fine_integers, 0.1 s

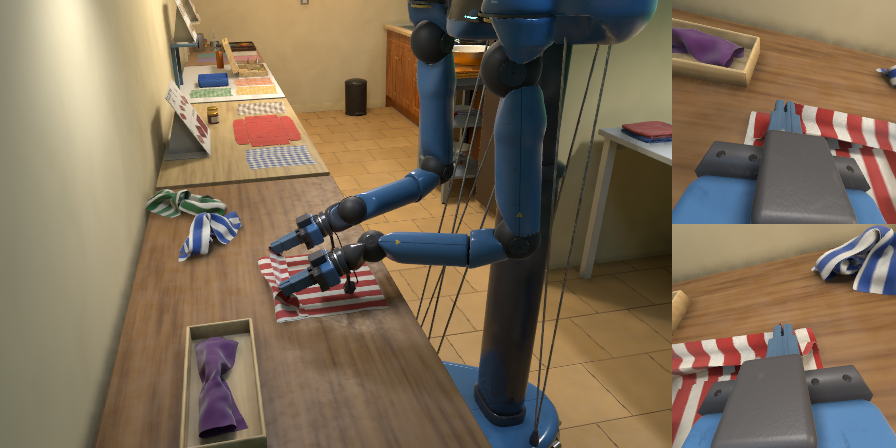R 530 -97 860, 93 1 -37, 1 -100 0, 2. L 530 112 859, 93 0 -38, 0 -100 0, 3. Base. Camera 625 1233 1540, -17 -89 -42, -98 20 -2
53042,-9727,85992,-26008,-109,-17590,216,52969,11238,85854,26047,-7,17496,261,0,0,0

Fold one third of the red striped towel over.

53470,-9742,86962,-26236,-32,-17262,0,53495,11288,86872,26305,44,17186,405,4,-1,0
